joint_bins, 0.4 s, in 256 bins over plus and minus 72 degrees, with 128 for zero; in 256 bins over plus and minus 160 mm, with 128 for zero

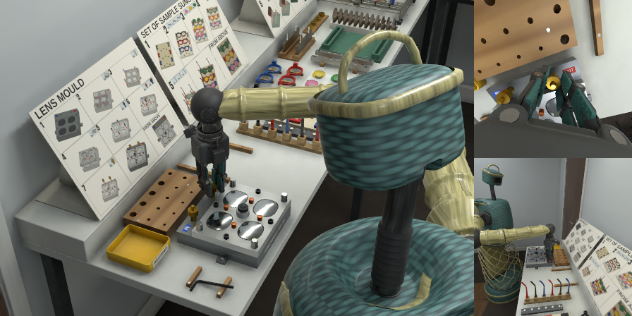R joints 94 34 86 96 -88 -88 61, 791 -75 76, 0 0 -100, 2 -100 0, 23. Torso joints 575. Base. Camera -404 477 1115, 72 -37 -59, -47 -88 -1

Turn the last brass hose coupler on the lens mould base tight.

129 128 127 128 128 128 205 0 125 128 128 128
